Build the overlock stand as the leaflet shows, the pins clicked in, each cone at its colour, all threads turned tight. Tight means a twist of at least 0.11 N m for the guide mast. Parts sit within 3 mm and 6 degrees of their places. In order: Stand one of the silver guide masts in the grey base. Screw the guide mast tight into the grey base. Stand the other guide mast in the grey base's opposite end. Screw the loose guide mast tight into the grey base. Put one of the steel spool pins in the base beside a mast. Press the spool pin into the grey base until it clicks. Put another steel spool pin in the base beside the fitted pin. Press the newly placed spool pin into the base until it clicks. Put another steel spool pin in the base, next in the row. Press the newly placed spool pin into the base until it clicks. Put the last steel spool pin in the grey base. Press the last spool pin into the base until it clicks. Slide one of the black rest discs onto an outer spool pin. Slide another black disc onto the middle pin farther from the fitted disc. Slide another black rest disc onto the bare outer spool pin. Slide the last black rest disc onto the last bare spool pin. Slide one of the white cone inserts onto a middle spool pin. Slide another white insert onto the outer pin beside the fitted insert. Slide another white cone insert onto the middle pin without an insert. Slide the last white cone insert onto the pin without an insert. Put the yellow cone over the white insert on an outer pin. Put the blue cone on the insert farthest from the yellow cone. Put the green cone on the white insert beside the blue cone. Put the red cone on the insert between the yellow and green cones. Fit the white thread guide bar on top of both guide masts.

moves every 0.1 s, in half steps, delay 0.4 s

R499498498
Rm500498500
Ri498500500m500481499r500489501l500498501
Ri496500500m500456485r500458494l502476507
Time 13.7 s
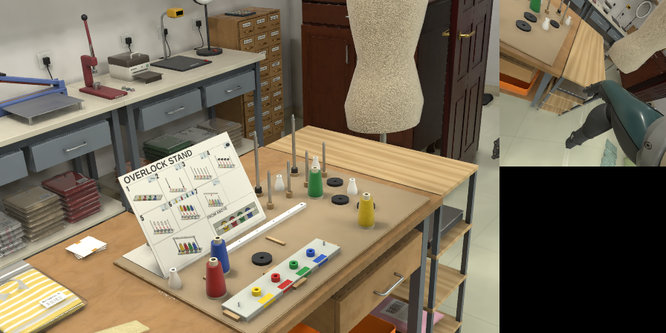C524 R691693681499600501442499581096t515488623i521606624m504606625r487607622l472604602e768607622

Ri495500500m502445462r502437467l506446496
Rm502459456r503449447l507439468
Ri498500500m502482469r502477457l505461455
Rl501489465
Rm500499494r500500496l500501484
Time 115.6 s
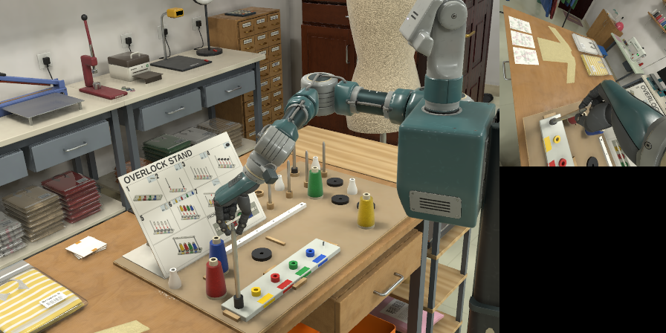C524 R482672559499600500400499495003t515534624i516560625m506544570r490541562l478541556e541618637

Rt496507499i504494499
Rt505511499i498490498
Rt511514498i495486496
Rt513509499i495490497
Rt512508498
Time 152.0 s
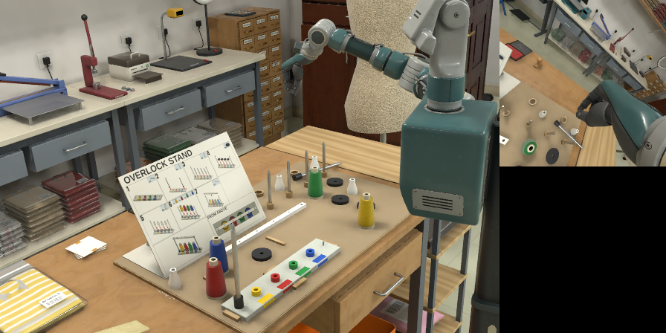C524 R528643730499600500424499566000t515543624i516554626m506543571r490540563l479539557e619623681

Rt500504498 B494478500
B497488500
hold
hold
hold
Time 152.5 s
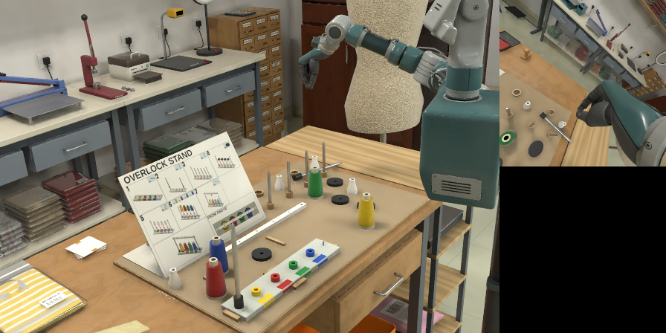C524 R544643748498600500425499566000t515543624i517554626m506543569r490541561l479540555e632623696

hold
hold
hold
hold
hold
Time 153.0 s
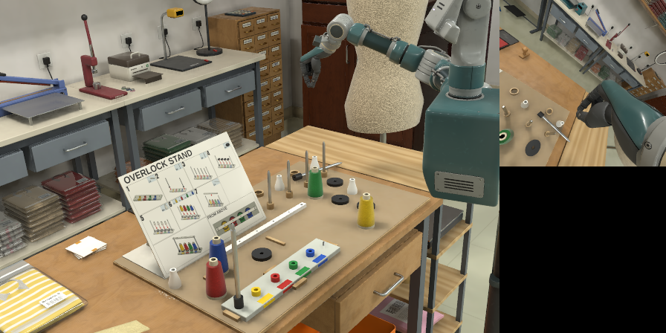C524 R544643749499600500425499566000t515542624i517554626m506543569r490541561l479540555e633623698

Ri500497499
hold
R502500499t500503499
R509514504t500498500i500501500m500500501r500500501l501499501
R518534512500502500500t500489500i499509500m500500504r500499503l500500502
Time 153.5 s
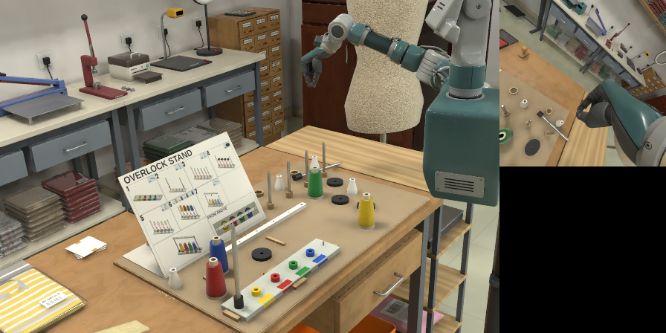C524 R545643749499600500425499566000t515542624i517554626m506543569r490541561l479540555e634623698

R526560521500506500500t500484500i499514500m500500502r500498504l500500502
R531580526500508500500t500486500i498513500m500500502r500499503l500500502
R534592531500510500500i499508500m500500502r500500502
R534594531502510500500l500500501
R532596528502510500500m500500502l500500501
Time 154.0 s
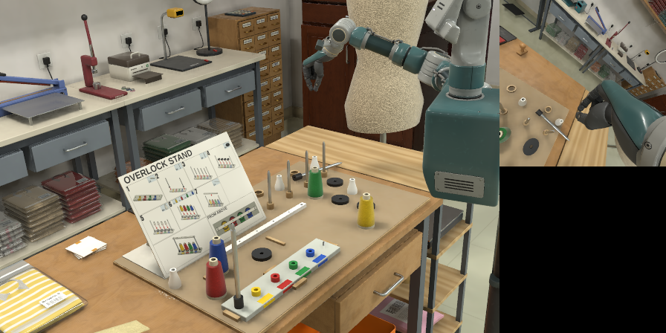C524 R547647751499600500425499566000t515539624i516556626m506543570r490541562l479540556e635624698

R532596528500510500500r500500501
R532596528500510500500
R530596528502510500500l501499501e498516500
R530596528502510500500t500501500e492522498
R532592528502510500500e488528497
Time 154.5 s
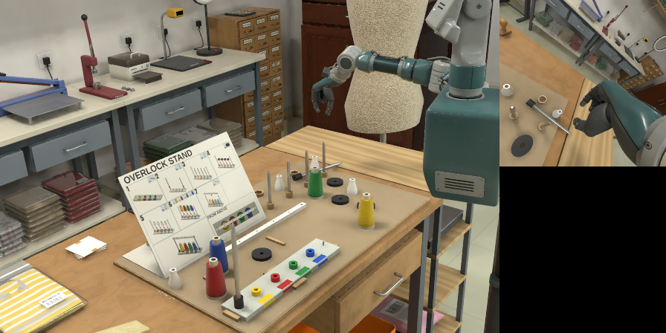C524 R556673760499600500431499573015t515526624i515569626m506543574r490540566l478540559e642630697

R533594526500510500500e480532497
R531588526502508500500
R526570521
R522548511
R513522505
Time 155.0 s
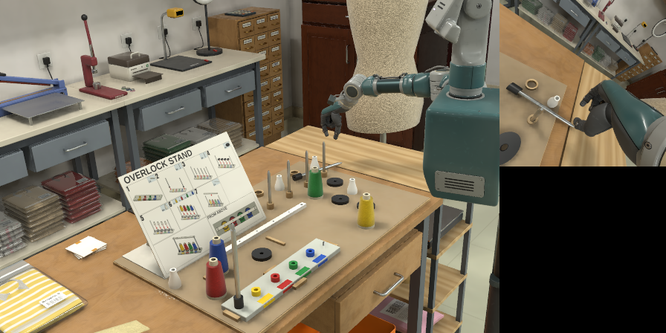C524 R564699769499600500438499579015t515526624i515569626m506543574r490540566l479539560e642635697

R504506499
hold
hold
R501506494500502500500
R502516492
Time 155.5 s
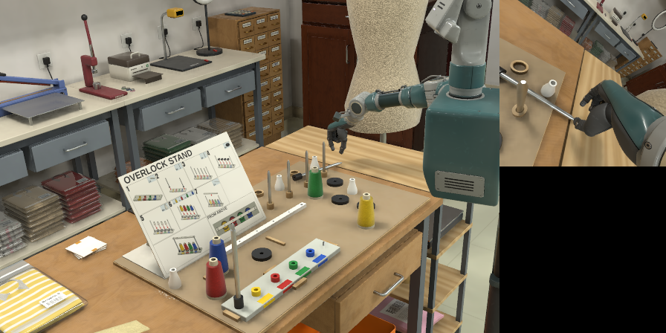C524 R569714774499600501440498580015t515526624i515569626m506543574r490540566l479539560e639642696

R502528492499502498500
R501536494
R499540494
R501538494
R501532494
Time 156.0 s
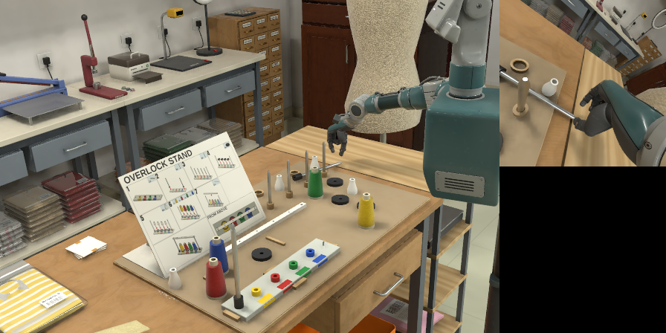C524 R569717773499600501441499581015t515526624i515569626m506543574r490540566l479539560e638642696

R501520496
R501510494
hold
hold
hold
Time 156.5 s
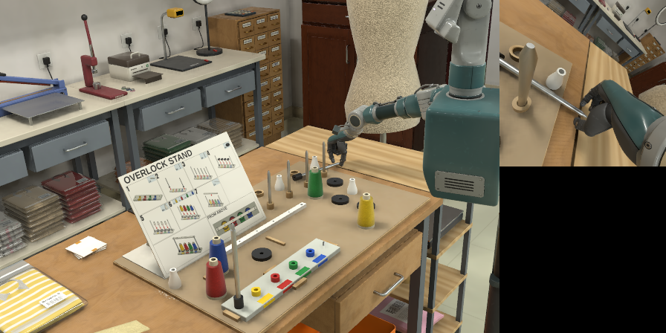C524 R569727773500600500441500581015t515526624i515569626m506543574r490540566l479539560e634648694

hold
R499496496
hold
R499496494
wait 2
R501496496
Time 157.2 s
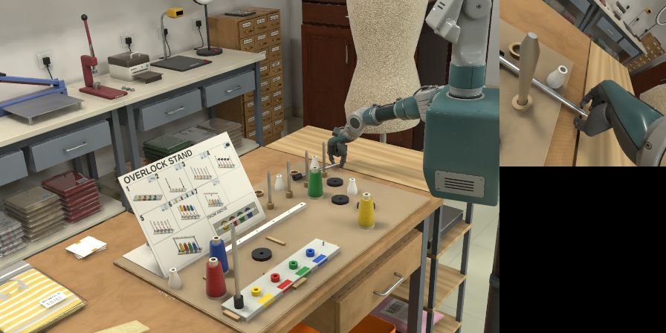C524 R569728773500600500441500581015t515526624i515569626m506543574r490540566l479539560e633649694

Rt500501500i500498500
Rt500504500i500495500
hold
Ri500495500
Rt500503500i500495500
Ri501495500
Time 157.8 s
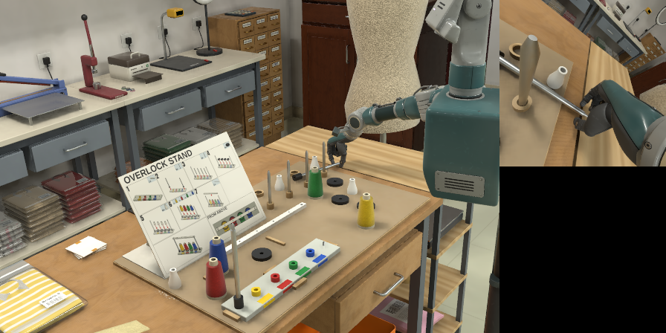C524 R569727773500600500441500581014t515526624i515568626m506543574r490540566l479539560e633649694

Rt500503500i501495500
Rt500503500i501495500
Rt500503500i500495500
Rt500503501i500494500
Rt500502499i500496498r500500499
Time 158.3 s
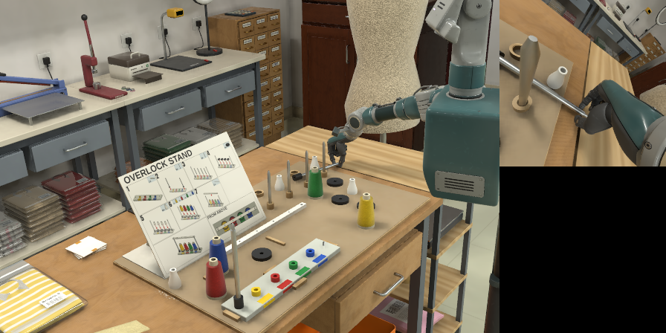C524 R569727773500600500441500581006t515531624i515562626m506543574r490540566l479539560e633649694

Rt501507497i502492496m500500497r500500497l500500498
Rt501510496i502490495
Ri502491497m500500497r500500497l501500497
Ri501490497m500500497r500500497
Rm500500497r500500497l501501497
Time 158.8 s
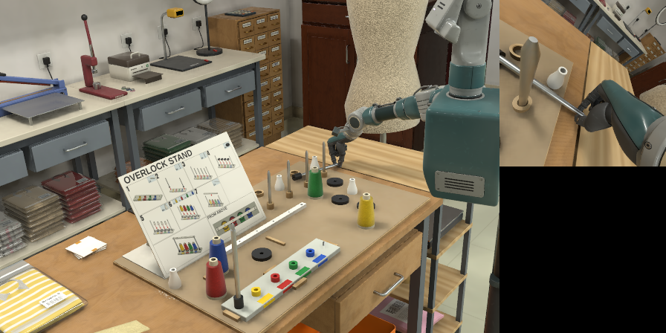C524 R569727773500600500441500581002t515533625i516556627m506543574r490540566l479539560e633649694

Rm500500497r500500497
hold
R501488494m500500497r500501497l500500498
R501480494501500502500
R499468494
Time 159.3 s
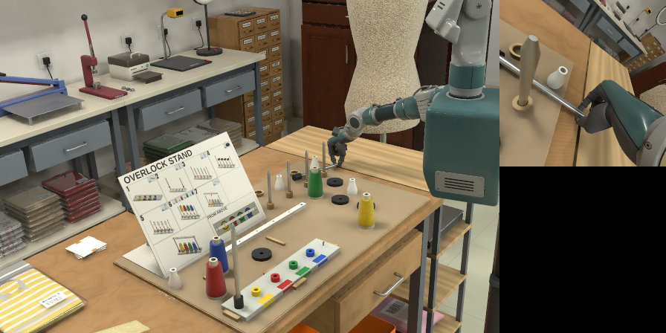C524 R569728773500600500441500581001t515534624i516556626m506544569r490540562l479539556e633649694

R499460494m500500497r500501498l500501498
R496450491
R492442490
R489438487m500501499r499501499l500501499
R485438484
